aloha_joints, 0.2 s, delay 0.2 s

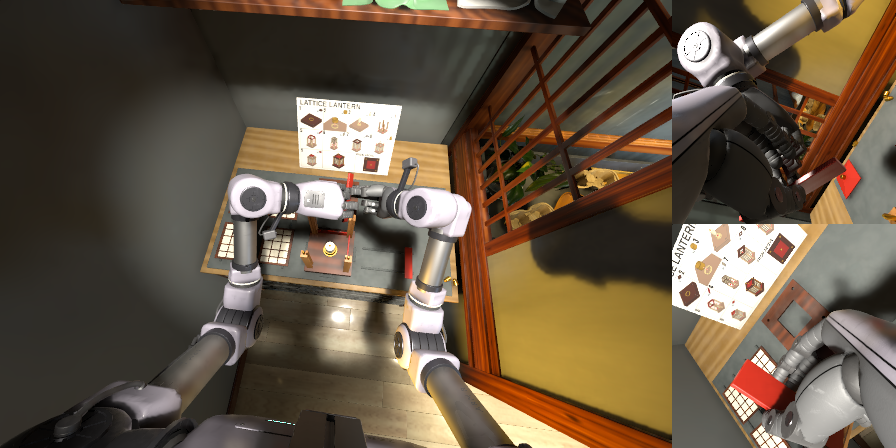R joints 18 -6 109 -153 97 -89, 516 8 419, 16 94 -30, 47 -34 -81, 25, tips 15 27 124, 22 66 125, 5 66 125, -12 42 56, -28 39 52. L joints 16 1 111 -122 93 96, 461 27 432, 48 -34 -81, 16 94 -30, 25, tips 15 -27 124, 22 -67 125, 5 -67 126, -11 -40 66, -27 -37 59. Torso joints 712. Base. Camera 215 7 949, 36 5 -93, 13 -99 0
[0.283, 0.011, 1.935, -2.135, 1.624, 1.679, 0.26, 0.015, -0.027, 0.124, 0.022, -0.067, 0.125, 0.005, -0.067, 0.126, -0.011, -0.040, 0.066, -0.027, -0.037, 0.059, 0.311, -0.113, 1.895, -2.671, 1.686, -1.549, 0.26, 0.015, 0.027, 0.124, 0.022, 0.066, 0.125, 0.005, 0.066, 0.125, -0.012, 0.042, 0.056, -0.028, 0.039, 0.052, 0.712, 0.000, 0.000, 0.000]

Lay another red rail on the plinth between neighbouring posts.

[0.280, -0.018, 1.857, -2.168, 1.598, 1.601, 0.10, 0.015, -0.035, 0.124, 0.022, -0.059, 0.125, 0.005, -0.057, 0.126, -0.012, -0.040, 0.066, -0.027, -0.037, 0.059, 0.311, -0.115, 1.895, -2.672, 1.686, -1.548, 0.10, 0.017, 0.047, 0.118, 0.021, 0.057, 0.122, 0.005, 0.057, 0.121, -0.012, 0.042, 0.056, -0.027, 0.039, 0.052, 0.712, 0.000, 0.000, 0.000]
